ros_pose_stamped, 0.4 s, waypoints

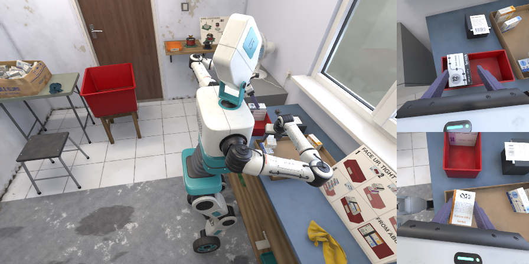R 386 82 97, 10 40 -91, 97 -26 -1, 59. L 407 402 143, 52 -14 -84, -14 -99 8, 88. Base. Camera -185 -707 955, 12 72 -68, 99 -15 1
right_pose: {position: {x: 0.3860, y: 0.0820, z: 0.0974}, orientation: {x: -0.776, y: -0.595, z: -0.165, w: 0.132}}
right_gripper: {position: 0.0593}
left_pose: {position: {x: 0.4072, y: 0.4019, z: 0.1432}, orientation: {x: 0.959, y: -0.057, z: 0.273, w: 0.056}}
left_gripper: {position: 0.0881}
base: {forward: 0.0000, left: 0.0000, turn_left: 0.000}

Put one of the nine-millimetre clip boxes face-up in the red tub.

right_pose: {position: {x: 0.4162, y: 0.0894, z: 0.1525}, orientation: {x: -0.726, y: -0.571, z: -0.292, w: 0.247}}
right_gripper: {position: 0.0490}
left_pose: {position: {x: 0.4291, y: 0.3343, z: 0.1813}, orientation: {x: 0.939, y: -0.020, z: 0.228, w: 0.258}}
left_gripper: {position: 0.0977}
